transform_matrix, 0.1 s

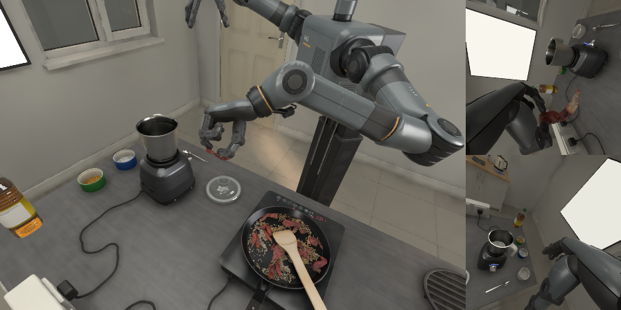R 511 -36 1390, 0 0 -100, 100 0 0, 96, tips 17 -13 122, 29 106 124, 6 107 125, -18 107 121. L 566 427 1219, 47 42 -78, -71 70 -5, 9, tips 17 -28 108, 25 -62 109, 6 -45 65, -13 -42 58. Camera 615 821 1537, -19 -75 -63, -98 21 4
right matrix: -0.001 1.000 0.000 0.511 1.000 0.001 -0.001 -0.036 -0.001 0.000 -1.000 1.390; gripper: 0.096; thumb: 0.017 -0.013 0.122; index: 0.029 0.106 0.124; middle: 0.006 0.107 0.125; ring: -0.018 0.107 0.121
left matrix: -0.524 -0.709 0.473 0.566 -0.576 0.704 0.417 0.427 -0.628 -0.054 -0.777 1.219; gripper: 0.009; thumb: 0.017 -0.028 0.108; index: 0.025 -0.062 0.109; middle: 0.006 -0.045 0.065; ring: -0.013 -0.042 0.058

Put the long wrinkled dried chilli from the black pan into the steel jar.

right matrix: -0.001 1.000 0.000 0.511 1.000 0.001 0.000 -0.035 0.000 0.000 -1.000 1.391
left matrix: -0.493 -0.702 0.513 0.596 -0.541 0.710 0.451 0.379 -0.681 -0.055 -0.730 1.221; gripper: 0.000; thumb: 0.018 -0.032 0.106; index: 0.025 -0.059 0.107
